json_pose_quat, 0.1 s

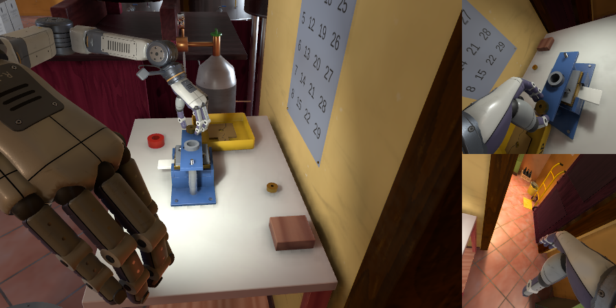R 623 -35 399, 0 0 -100, 100 0 0, 96, tips 15 -12 123, 21 106 124, 4 106 125, -13 107 122, -28 104 102. L 370 577 124, -1 0 -100, -99 16 1, 38, tips 15 -20 124, 23 -73 126, 7 -73 125, -10 -40 66, -22 -39 59. Base. Camera 785 -161 598, -30 77 -56, 92 38 3
{"right": {"position": [0.623, -0.035, 0.399], "rotation": [0.000, -0.707, -0.707, 0.000], "gripper": 0.096, "thumb": [0.015, -0.012, 0.123], "index": [0.021, 0.106, 0.124], "middle": [0.004, 0.106, 0.125], "ring": [-0.013, 0.107, 0.122], "little": [-0.028, 0.104, 0.102]}, "left": {"position": [0.370, 0.577, 0.124], "rotation": [0.002, 0.647, -0.763, -0.004], "gripper": 0.038, "thumb": [0.015, -0.020, 0.124], "index": [0.023, -0.073, 0.126], "middle": [0.007, -0.073, 0.125], "ring": [-0.010, -0.040, 0.066], "little": [-0.022, -0.039, 0.059]}, "base": [0.000, 0.000, 0.000]}

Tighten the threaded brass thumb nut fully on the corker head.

{"right": {"position": [0.624, -0.035, 0.399]}, "left": {"position": [0.370, 0.576, 0.123], "rotation": [0.002, 0.783, -0.622, -0.003]}}
